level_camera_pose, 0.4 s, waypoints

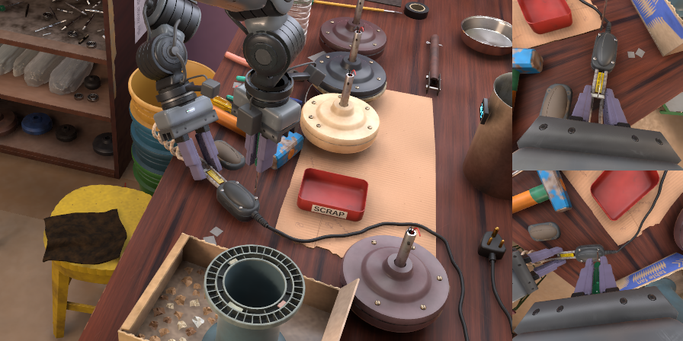R 66 663 774, 0 100 0, 73 0 -69, 13. L -18 760 850, 42 77 -48, -75 0 -66, 25. Camera 782, 6 66 75, 100 -9 0
R517666444500600500573500431013 L495690463542577452425500434025

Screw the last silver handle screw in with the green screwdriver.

R517667443500600500599500510000 L496690462542577452425500434000
